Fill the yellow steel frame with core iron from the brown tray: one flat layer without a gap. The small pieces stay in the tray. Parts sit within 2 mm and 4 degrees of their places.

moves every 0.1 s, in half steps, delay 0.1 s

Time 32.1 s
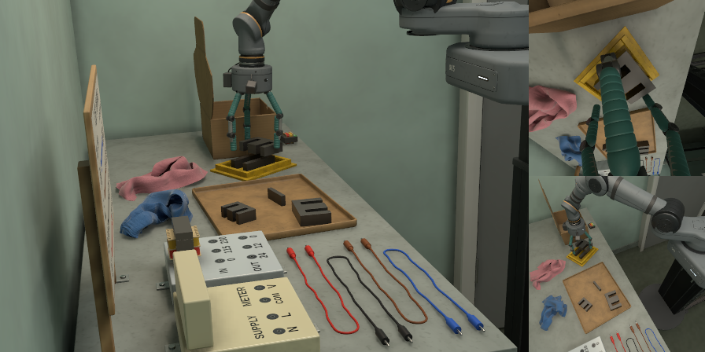C517 R485617695495600497572506569111e525504672

R505500503
R505504503501500498500
R502506501
R502508500
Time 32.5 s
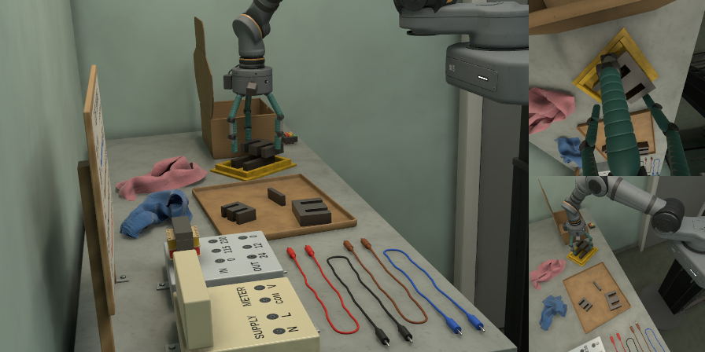C517 R486619696496600497572505569111e525506673

R501510498
R500512498
R501514498
R502514500
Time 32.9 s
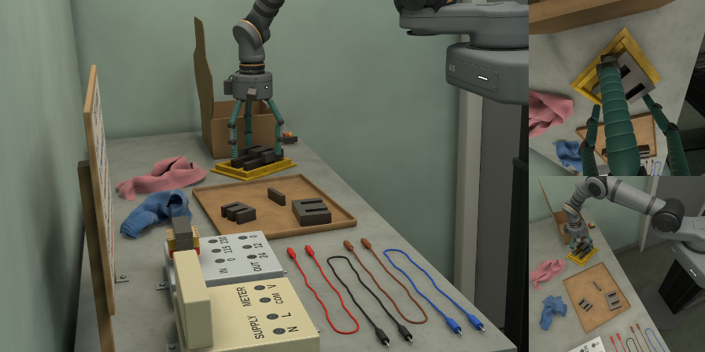C517 R486623696496600497572505569111e524508673

R502512500
R502508500
R502504500
R502500500
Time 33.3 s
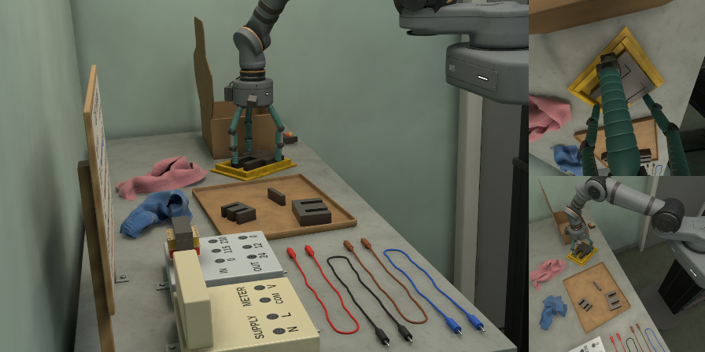C517 R486626696496600497573505569111e524511673

hold
hold
hold
hold
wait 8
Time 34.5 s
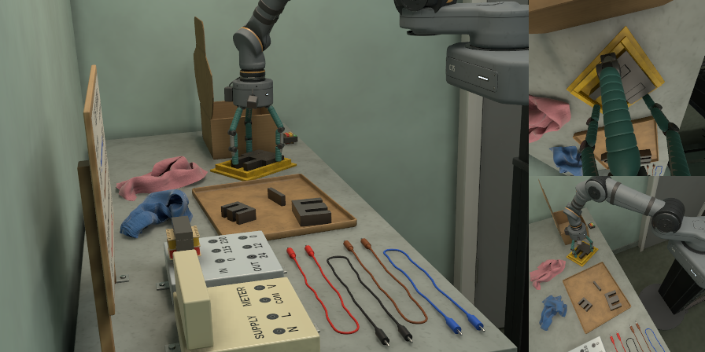C517 R486626696496600497572504569111e524511673

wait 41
R500496500500500500516
hold
hold
R500498500
